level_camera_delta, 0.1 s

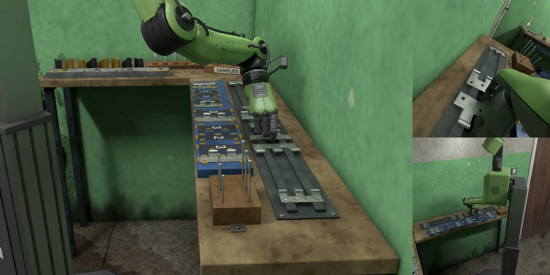R 157 397 985, 13 99 0, 3 0 -100, 20, tips 17 22 106, 17 71 107, 7 44 74, -10 40 66. Base. Camera 406, 0 37 93, 100 0 0

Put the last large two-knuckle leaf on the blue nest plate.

R500504500500500501500t500500500i500500500m500500500r500500500 B500500500
